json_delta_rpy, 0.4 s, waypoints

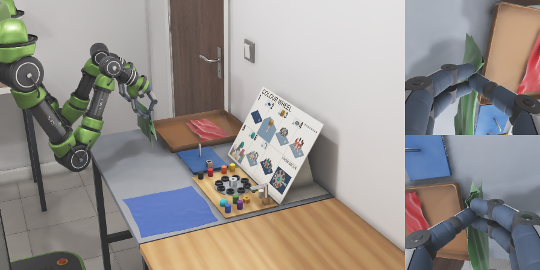R 524 -97 188, 24 0 -97, -97 5 -24, 0, tips 0 -4 142, 12 6 145, -12 5 145. L 524 97 187, 24 0 -97, 97 4 24, 0, tips 0 5 142, 12 -6 145, -12 -6 145. Base. Camera 7 -2036 972, 33 86 -40, 93 -37 -2

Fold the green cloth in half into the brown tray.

{"right": {"position": {"x": 0.0, "y": -0.3, "z": 0.0}, "rotation": {"roll": 0.1, "pitch": 0.0, "yaw": 0.0}, "thumb": {"thumb_x": 0.0, "thumb_y": 11.6, "thumb_z": -5.9}, "index": {"index_x": 0.0, "index_y": -11.0, "index_z": -5.1}, "middle": {"middle_x": 0.0, "middle_y": -9.3, "middle_z": -4.4}}, "left": {"position": {"x": 0.0, "y": -0.4, "z": 0.1}, "rotation": {"roll": 0.1, "pitch": 0.0, "yaw": 0.0}, "thumb": {"thumb_x": 0.0, "thumb_y": -9.8, "thumb_z": -5.5}, "index": {"index_x": 0.0, "index_y": 9.7, "index_z": -4.3}, "middle": {"middle_x": 0.0, "middle_y": 9.8, "middle_z": -4.3}}, "base": {"forward": -0.1, "left": 53.8, "turn_left": 0.1}}
